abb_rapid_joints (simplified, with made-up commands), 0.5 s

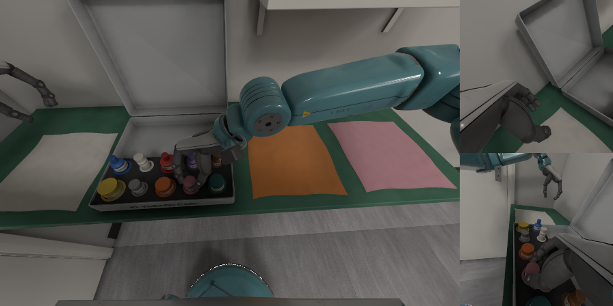R joints 119 22 -101 118 -88 35 -133, 387 90 60, -42 23 -88, 51 86 -2, 21, tips 15 27 124, 21 63 125, 4 64 125. L joints 101 89 -61 102 101 -73 9, 523 437 152, -3 -21 -98, -99 15 0, 43, tips 15 -18 124, 21 -76 126, 4 -76 126. Torso joints 116. Base. Camera 234 0 375, 59 0 -81, 0 -100 0
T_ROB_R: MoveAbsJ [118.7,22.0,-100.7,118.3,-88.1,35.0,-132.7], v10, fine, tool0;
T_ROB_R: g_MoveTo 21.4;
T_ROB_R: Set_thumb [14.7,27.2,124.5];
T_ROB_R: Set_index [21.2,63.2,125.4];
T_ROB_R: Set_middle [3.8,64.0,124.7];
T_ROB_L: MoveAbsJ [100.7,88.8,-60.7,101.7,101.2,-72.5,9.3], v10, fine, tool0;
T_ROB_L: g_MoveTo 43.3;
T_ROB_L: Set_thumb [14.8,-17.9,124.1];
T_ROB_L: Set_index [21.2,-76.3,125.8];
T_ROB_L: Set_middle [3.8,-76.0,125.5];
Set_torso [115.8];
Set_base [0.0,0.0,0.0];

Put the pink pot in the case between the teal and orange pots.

T_ROB_R: MoveAbsJ [118.6,22.0,-100.8,118.3,-88.3,34.9,-132.7], v10, fine, tool0;
T_ROB_R: g_MoveTo 23.7;
T_ROB_R: Set_thumb [14.5,25.7,124.6];
T_ROB_R: Set_index [21.4,65.0,125.7];
T_ROB_R: Set_middle [3.8,65.7,124.9];
T_ROB_L: Set_thumb [15.0,-17.6,124.1];
Set_base [0.0,-0.2,0.0];
